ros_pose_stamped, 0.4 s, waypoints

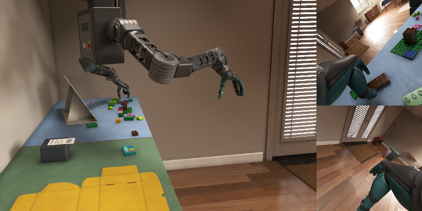R 506 -407 1020, 0 0 -100, 100 0 0, 96, tips 15 -12 123, 21 106 124, 4 106 125, -13 107 122. L 339 675 836, 1 0 -100, -79 61 -1, 32, tips 15 -14 124, 15 -79 125, 6 -44 74, -10 -40 66. Base. Camera -467 -1586 1334, 43 87 -23, 89 -45 -3
right_pose: {position: {x: 0.5060, y: -0.4067, z: 1.0199}, orientation: {x: 0.707, y: 0.707, z: 0.000, w: 0.000}}
right_gripper: {position: 0.0960}
right_thumb: {thumb_x: 0.0149, thumb_y: -0.0120, thumb_z: 0.1231}
right_index: {index_x: 0.0211, index_y: 0.1057, index_z: 0.1242}
right_middle: {middle_x: 0.0039, middle_y: 0.1063, middle_z: 0.1253}
right_ring: {ring_x: -0.0125, ring_y: 0.1067, ring_z: 0.1216}
left_pose: {position: {x: 0.3392, y: 0.6750, z: 0.8359}, orientation: {x: -0.442, y: 0.897, z: -0.001, w: 0.005}}
left_gripper: {position: 0.0319}
left_thumb: {thumb_x: 0.0147, thumb_y: -0.0143, thumb_z: 0.1241}
left_index: {index_x: 0.0151, index_y: -0.0787, index_z: 0.1248}
left_middle: {middle_x: 0.0065, middle_y: -0.0437, middle_z: 0.0739}
left_ring: {ring_x: -0.0099, ring_y: -0.0403, ring_z: 0.0657}
base: {forward: 0.0000, left: 0.0000, turn_left: 0.000}

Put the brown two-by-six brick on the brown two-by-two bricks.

left_pose: {position: {x: 0.3399, y: 0.6737, z: 0.8072}, orientation: {x: -0.442, y: 0.897, z: -0.006, w: 0.005}}
left_gripper: {position: 0.0254}
left_thumb: {thumb_x: 0.0147, thumb_y: -0.0193, thumb_z: 0.1241}
left_index: {index_x: 0.0152, index_y: -0.0747, index_z: 0.1248}
left_middle: {middle_x: 0.0065, middle_y: -0.0438, middle_z: 0.0734}
left_ring: {ring_x: -0.0099, ring_y: -0.0403, ring_z: 0.0658}
base: {forward: -0.0001, left: -0.0003, turn_left: 0.000}
